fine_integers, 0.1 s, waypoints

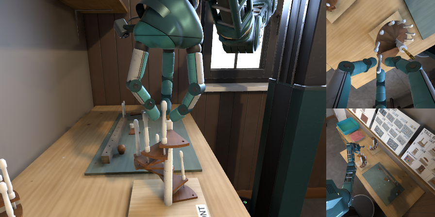R 461 495 250, 5 -2 -100, -90 -42 -4, 19, tips 0 -18 152, 16 9 152, -15 9 152. Base. Camera 473 779 337, -3 -96 -28, -100 3 -1
46118,49503,25049,-26400,16796,-856,1918,0,-1786,15221,1586,916,15218,-1515,875,15204,0,0,0

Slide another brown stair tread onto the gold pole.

46106,49354,27676,-26389,16789,-856,2178,0,-1992,15221,1752,1010,15217,-1732,985,15204,0,-1,1
